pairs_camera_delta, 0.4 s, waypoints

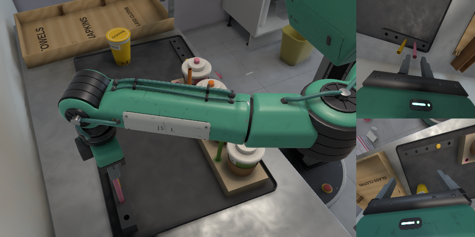R -42 -409 1084, 0 65 76, 30 72 -62, 109. L -141 104 634, 1 65 76, 46 67 -58, 28. Camera 1516, -1 -65 -76

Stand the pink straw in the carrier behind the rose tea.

R: position x=+0 y=+0 z=+0 | L: position x=-2 y=+24 z=+31 rotation rx=-0.2 ry=-0.2 rz=+0.4
